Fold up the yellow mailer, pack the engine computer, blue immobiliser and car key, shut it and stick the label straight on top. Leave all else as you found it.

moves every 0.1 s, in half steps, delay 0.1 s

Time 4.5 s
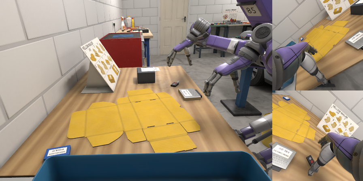C523 R561571496500600500400500502096t515488623i521606624m504606625r487607622e611548563 L581575407500600500600500498096t515512623i521394624m504394625r488393622e634561346

hold
R500496500 L500496500
R502486500e500494498 L502486500e497496505
R502470500e501484496 L502472500e495488507
R502460500e503472495 L500462500e497476507
R500452500500500502500e505464495 L500452500e495470509
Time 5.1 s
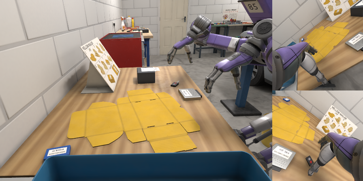C523 R561566496500600500400500502096t515488623i521606624m504606625r487607622e611546562 L582570407500600500600500498096t515512623i521394624m504394625r488393622e633560346

R500444500e505456493 L500442500500500502500e491464510
R500452500e503462493 L500452500e493470509
R500456500e503464495 L500456500e495470509
R500456500e506460497 L500458500e497466509
R500458500e506460497 L500458500e499464506
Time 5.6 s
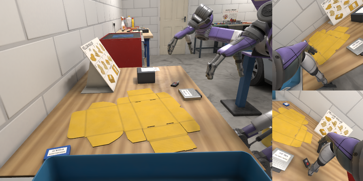C523 R561554496499600500400499502096t515488623i521606624m504606625r487607622e612536561 L582558407499600500600501498096t515512623i521394624m504394625r488393622e632552349

R500458500e506460497 L500458500e499464506
R498458500e504460497 L500458500e499464506
R498456500e503458495 L500456500e497462507
R500460500e503464495 L500460500e497466507
R500464500e504466497 L500462500e497468507
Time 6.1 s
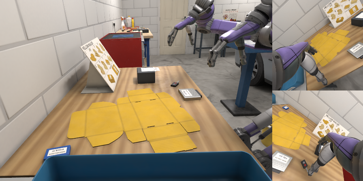C523 R561542496499600500400499502096t515488623i521606624m504606625r487607622e613525560 L582546407499600500600501498096t515512623i521394624m504394625r488393622e631542350

R500464500e504466497 L498464500e499470506
R500460500e504460497 L498460500e499466506
R500458500e504458497 L500458500e499464506
R500464500e504462497 L500464500e499468506
R498476500500500498500e504470499 L500476500500500498500e503476504
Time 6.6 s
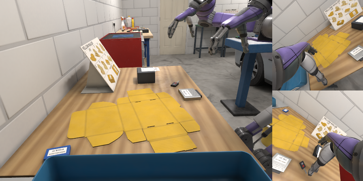C523 R561531496499600500400499502096t515488623i521606624m504606625r487607622e614515559 L581535407499600500600501498096t515512623i521394624m504394625r488393622e631533352

Le501492504
L498498500
hold
hold
hold
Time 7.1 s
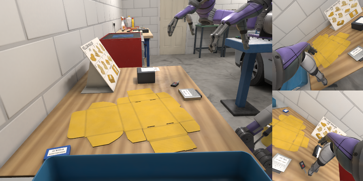C523 R561530496500600500400500502096t515488623i521606624m504606625r487607622e615512559 L581534407500600500600500498096t515512623i521394624m504394625r488393622e631531353

hold
Rt509505502i500504498m500501500
Rt540529500i501512494m500511498r500505499
Rt558560485i504528483m500526493r498515494
Rt545583464i505535474m500534486r497523488
Rt503585454i504527477m501527485r496525484
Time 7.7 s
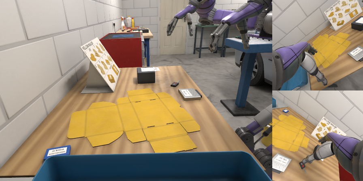C523 R561530496500600500400500502093t544505625i522611622m504614624r487610621e615512559 L581533407500600500600500498096t515512623i521394624m504394625r488393622e631531353

R500500500t481557466i502512487m501515489r497516489
Rm500510491r498512490
Rt489508497i501503496m500507493r499508492
Rt495503499
Lm500503500
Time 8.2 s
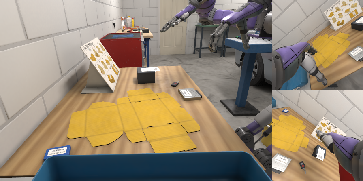C523 R561530496500600500400500502029t558602575i526640601m504652604r483642600e615512559 L581533407500600500600500498096t515512623i521394624m504394625r488393622e631531353

Li498500500m500520498r500513502
Li496500500m500547483r500540494
Li495500500m502554459r502560468
Rt501500500 Lm502537455r503549450
Li498500500m502513470r503521455
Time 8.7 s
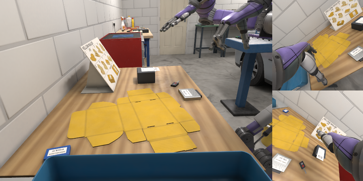C523 R561530496500600500400500502028t556604575i526640601m504653602r482645598e615512559 L581533407500600500600500498079t515512623i517394624m504443605r487439612e631531353

Rt499500500
Rt497501500 Lm500500496r500500492
Lt500499500i500501500
Rt499501500 L482528503500498500500t500494502i500507502r500500499e509500494
Rt501500500 L459566509500496500500t500489501i500511501e511512494
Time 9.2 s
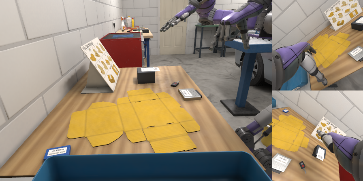C523 R561530496500600500400500502028t554604575i526640601m504653602r482645598e615512559 L581533407500600500600500498071t515512623i515395624m506456574r490460567e631531353

L445590511500494500500t500486500i500515497e505530503
Rt501500500 L441596514500494500500t500489497i500512494e494542513
Rt502499500 L440598514500492502500t500491493i500511487e493544517
Rt499500500 L440598514500492502500t500489486i500510486
L441594512500494502500t501490485i500503492
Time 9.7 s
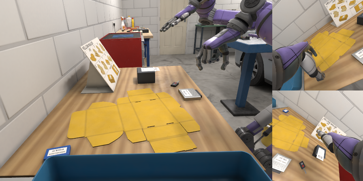C523 R561530496500600500400500502028t557604575i526640601m504653602r482645598e615512559 L568555410501600500600499503043t515494621i515416618m506456574r490460566e631538354

Rt499500500 L441596514500494500500t500496491i501502495
L440598514500492502500t499499499i500501500
Rt501500500 L440596514500492502500t500493499i501508497m500500498r500500498
L457570509t500499500i500501500m500501500r499500500
L481532505t500500498i500498499m500500501r500500501
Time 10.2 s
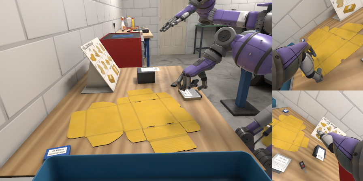C523 R561530496500600500400500502028t555604575i526640601m504653602r482645598e615511559 L553579414500600500600500510028t516483609i516424608m506456574r490460566e627550362

L496506501r500500501
Rt501500500
hold
Rt499500500 Le502524512
Rt497501500 Le505548528
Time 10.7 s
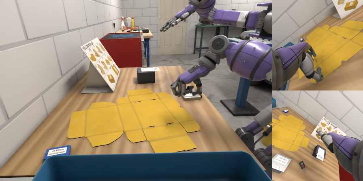C523 R561530496500600500400500502029t557603574i526640601m504653602r482645598e615511559 L550583414500600500599500510029t516483607i516422607m506456574r490460566e627552364

Le507562539
Rt499501500 Le508564547
Rt501500500 L500500500e507562554
Le506558560
Rt501500500 Le505556564
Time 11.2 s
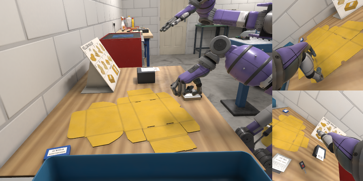C523 R561530496500600500400500502028t555604575i526640601m504653602r482645598e615511559 L550583414500600500599500510029t516483607i516422607m506456574r490460566e628566374

Rt502499500 Le504552570
Rt499500500 Le504546574
L500500500e503534564
Rt499500500 Le502518538
hold
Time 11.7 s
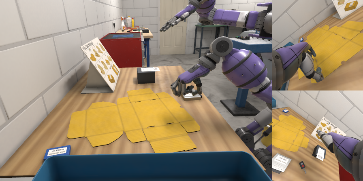C523 R561530496500600500400500502028t555604574i526641601m504653602r482645598e615511559 L550583414500600501599500510029t516483607i516422607m506456574r490460566e630579391

hold
hold
hold
R500500498 L500500500
R501504492496500499500
R503512481489500496500
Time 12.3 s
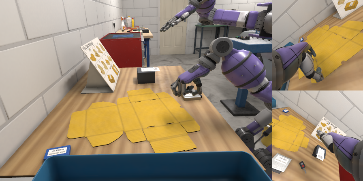C523 R561530496500600500400500502028t555604574i526641601m504653602r482645598e615511559 L550583414500600500599500510029t516483607i516422607m506456574r490460566e630579393

R505520469480498491500
R509528456472498488500e501518504
R513530445463502484500e503518508
R519532434454504479500e503522508
R524532425447506472500e501532504
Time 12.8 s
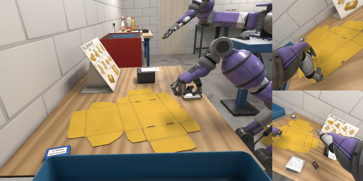C523 R563536484510596476401510501028t555604574i526641601m504653602r482645598e615515559 L550583414500600500599500510029t516483607i516422607m506456574r490460566e630579393

R529528418439508465500e503534506
R533518415432514459500e505536507
R535508415427520449500e505540503
R533498417423524438500e507546505
R524482425417530429500e509546505
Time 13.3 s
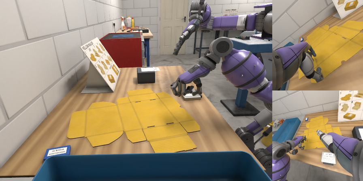C523 R573539460533557425411545496029t555604574i526641600m505653602r482645598e615524560 L550583414500600500599500510029t516483607i516422607m506456574r490460566e630579393

R510474439418534420500e511548506
R494468454414540409500e515552508
R474468476414544401500e517552505
R453476498415546392500e519552507
R440484514414546387500e521552505
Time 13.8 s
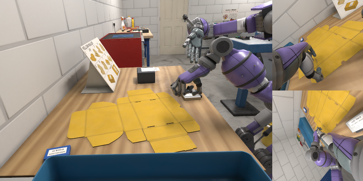C523 R570529447510467406461585466029t555604574i526641600m505653602r482645598e618536561 L550583414500600500599500510029t516483607i516422607m506456574r490460566e630579393

R441488524412542383500e520552499
R452490528407536380500e519552495
R461506531407530380500e517552491
R465530536409528377500e518550489
R472560539413526379500e521550490
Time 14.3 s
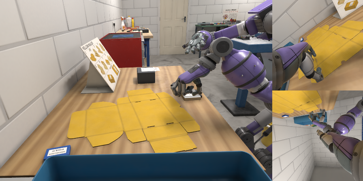C523 R554527456425445462518539410029t555604574i526641600m505653602r482645598e623550560 L550583414500600500599500510029t516483607i516422607m506456574r490460566e630579393

R484584539417528380500e522548488
R500606535424530383500e524548488
R519616527431530388500e525542490
R538622520438532393500e525540490
R553618515445532400500e525536490
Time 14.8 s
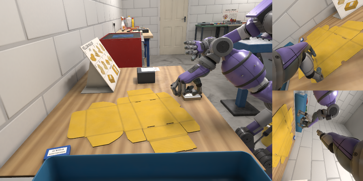C523 R552555467405531498489460409029t555604574i526641600m505653602r482645598e629562558 L550583414500600500599500510029t516483607i516422607m506456574r490460566e630579393

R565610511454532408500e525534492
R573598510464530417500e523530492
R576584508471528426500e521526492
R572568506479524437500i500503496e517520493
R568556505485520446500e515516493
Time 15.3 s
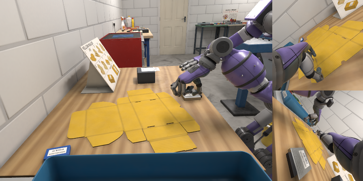C523 R570582469448585496437458434029t555604574i527641600m505653602r482645598e635570556 L550583414500600500599500510029t516483607i516422607m506456574r490460566e630579393

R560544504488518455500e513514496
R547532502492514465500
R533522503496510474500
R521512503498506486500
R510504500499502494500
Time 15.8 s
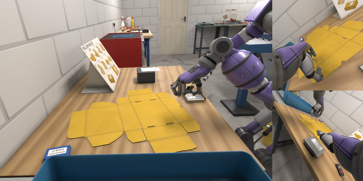C523 R587593470484598491416482449029t555604574i526641600m505653602r482645598e639574555 L550583414500600500599500510029t516483607i516422607m506456574r490460566e630579393

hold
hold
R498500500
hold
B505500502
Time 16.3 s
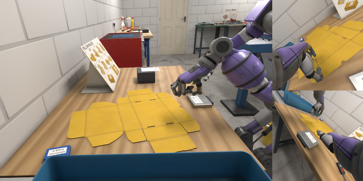C523 R587594470485598491416483449029t555604574i526641600m505653602r482645598e639574554 L550583414500600500599500510029t516483607i516422607m506456574r490460566e630579393

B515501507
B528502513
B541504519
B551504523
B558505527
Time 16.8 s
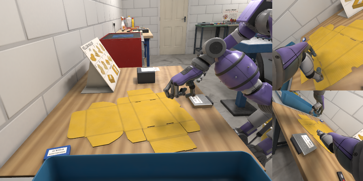C523 R577593466485598490417482447029t555604574i526641600m505653602r482645598e626574552 L542583409499600500599501513029t516483607i516422607m506456574r490460566e622579390

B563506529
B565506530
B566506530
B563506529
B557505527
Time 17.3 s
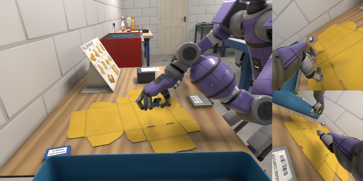C523 R545594450487598489423483438029t555604574i526641600m505653602r482645598e585574541 L516583390500600500597500524029t516483607i516422607m506456574r490460566e597579380

B547504522
B538503518
B525502512
B512501506
hold
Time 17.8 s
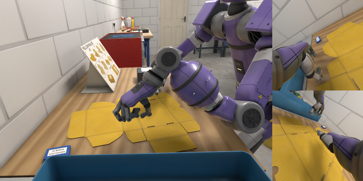C523 R522594436488599488428483432029t555604574i526641600m505653602r482645598e556574530 L497584374500600500595500531029t516483607i516422607m506456575r490460566e581579370

hold
hold
hold
hold
hold
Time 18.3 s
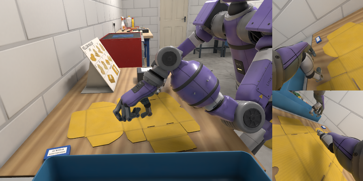C523 R522594436487598488428483432029t555604574i526641600m505653602r482645598e555574530 L498583374500600500595500531029t516483607i516422607m506456575r490460566e580579370

R532522487 L474508502501500496500
R560546472 L448518505503500493500
R571558466 L436522505503500491500
R566558471 L436524505503500491500
R543556481 L436522505503500493500
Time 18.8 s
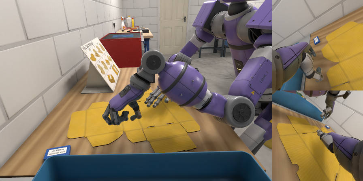C523 R534603431487598488428483432029t555604574i526641600m505653602r482645598e560580526 L488587375505600502595494531029t516483607i516422607m506456575r490460566e574576373

R521554490 L436522507501500494500
R506546497e515506506 L434522507501500494500
R500534502e507502507 L436524507503500493500e455450508
R500528502e507502505 L440528506503500493500e457448507
R500528502e509502503 L444534503501500496500e459450521
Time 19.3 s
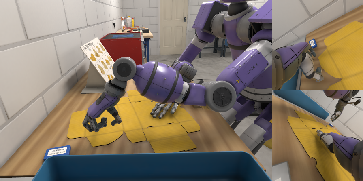C523 R538614429487598487429481432030t555604574i526643598m505655600r482645597e567585526 L472593377513599504594487531029t516483607i516422607m506456575r490460566e561565377

R500532502e508502501 L446542507501500496500
R500536502i501499500m500498503e506502497 L452544506501500496500
R500534502i501496504e499502494 L470530505502500498500
Ri501496504 L486512502
Ri502495504m500495507 L496504499
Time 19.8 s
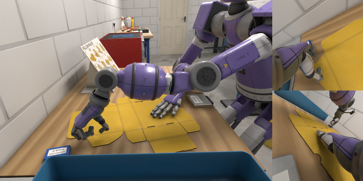C523 R538617429482597483429476433034t555604574i526646594m504658596r482648593e570585528 L462602378517598505594482531029t516483607i516422607m506456575r490460566e551552384

Ri502496503m500494507r501496505
Rm500493509r501495506
Ri502494506m500492510
Rr501494507
Ri502494507m500491511 L498502498
Ri501494507m500490512r500494508
Ri501493508m500489513
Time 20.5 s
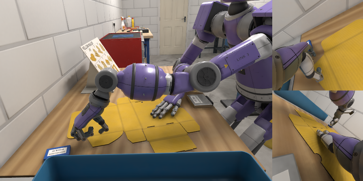C523 R538617429482597483429475434034t555604574i527646592m505658596r482648593e571585528 L461602378516599505594483531029t516483607i516422607m506456575r490460566e551552384

Ri501493508m500488513r500492509 L498502500
Ri501493509m500487514r501491510
Rm500486515r501491510 L496510501
R503524504512500486500i501493508r501491510 L496522501502500498500
Rm500486514 L500524502501500496500
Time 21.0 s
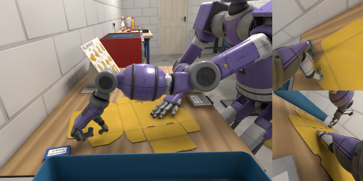C523 R537616428481597483430475434032t555604574i527645595m505656598r482646596e570585528 L461603378517598505594483531029t516483607i516422607m506456575r490460566e551552385

Rm500485515r501491510 L505514503
Ri501493507 L509506505
Ri501494507 L511504504
R503528506m499485515r500492508 L511502504
Rr500493507 L511502504
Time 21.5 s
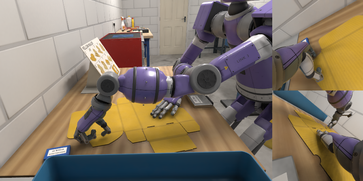C523 R537616428481597483429474434031t555604574i527644596m505655599r482646597e570586528 L463606379518598506593481531029t516483607i516422607m506456575r490460566e552554385

Ri501493507m499484516r500492508 L509500505
Rr500491509 L504496501502500498500
Ri501493507m499483517 L500492500501500496500
Ri501493508r501491508 L498488500501500496500
Rm500483516 L498486500501500496500
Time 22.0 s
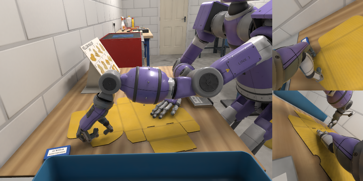C523 R537616428481597483430474434031t555604574i527643597m504655600r482645598e570585528 L465605380519598506593480531029t516483607i516422607m506456575r490460566e553556384

Ri501494507r501492508 L498484500
Rr501491509 L500482500501500496500
Ri501494506 L502480500
Rm499483516r501492508 L502478500501500496500
Ri501495505m499482516 L504478499
